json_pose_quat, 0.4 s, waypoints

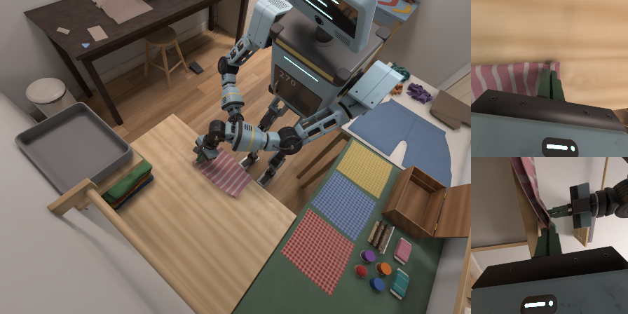R 453 -131 780, 96 22 14, -17 13 98, 3. L 583 -105 796, 37 -11 -92, -20 -98 4, 2. Base. Camera 879 252 1709, -42 -24 -87, -70 70 14
{"right": {"position": [0.453, -0.131, 0.780], "rotation": [0.519, 0.362, 0.546, 0.549], "gripper": 0.003}, "left": {"position": [0.583, -0.105, 0.796], "rotation": [0.037, 0.976, -0.094, 0.193], "gripper": 0.002}, "base": [0.000, 0.000, 0.000]}

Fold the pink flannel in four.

{"right": {"position": [0.453, -0.117, 0.810], "rotation": [0.591, 0.269, 0.602, 0.464], "gripper": 0.001}, "left": {"position": [0.583, -0.090, 0.821], "rotation": [0.037, 0.975, -0.100, 0.196], "gripper": 0.000}}
